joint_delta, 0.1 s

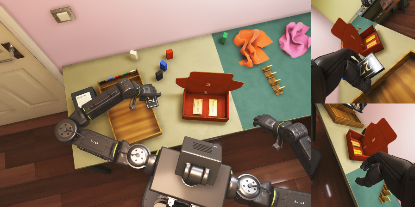R joints 78 91 -76 132 106 -57 -24, 371 -260 173, 0 0 -100, 50 87 0, 29, tips 12 19 104, 17 60 105, 3 60 105, -10 60 102, -23 62 92. L joints 89 92 -87 132 104 -56 -22, 372 266 172, 1 1 -100, -53 85 0, 37, tips 12 -6 95, 13 -73 96, 5 -38 53, -8 -36 47, -18 -35 43. Torso joints 639. Base. Camera -28 59 1448, 28 13 -95, 29 -96 -5

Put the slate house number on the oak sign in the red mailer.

R500500500500500500500499t500500500i500500500m500500500r500500500l501501500 L499491502504513497491485t501491499i501510499m500500500r500501500l500501501 B500500500
